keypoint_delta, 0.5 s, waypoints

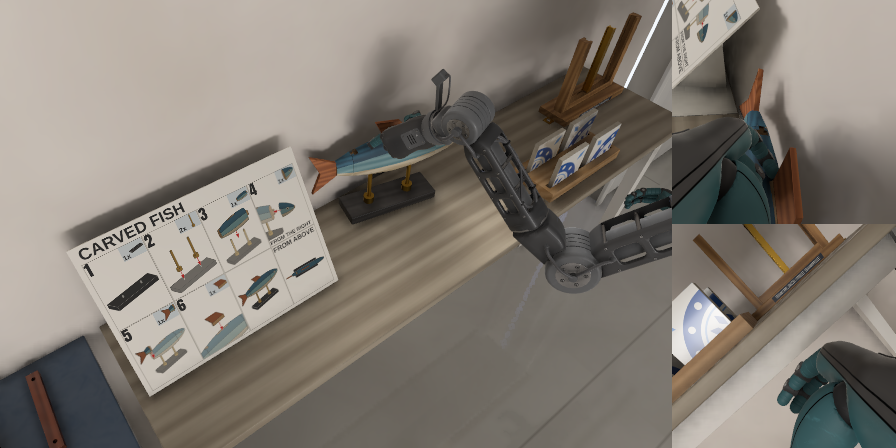R 774 996 938, -97 22 -11, -12 -3 99, 51, tips 15 14 124, 21 79 126, 4 80 125, -13 80 121. L 121 705 893, -7 52 85, 85 -41 32, 36, tips 18 -11 111, 16 -79 110, 6 -45 62, -10 -44 55. Base. Camera 1716, 0 75 66, 100 0 0

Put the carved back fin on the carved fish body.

R501500500499500504500500495t500500500i500500500m500500500r500500500 L503478458507497502497503498t498504506i499493509m500501505r500501504 B500500500
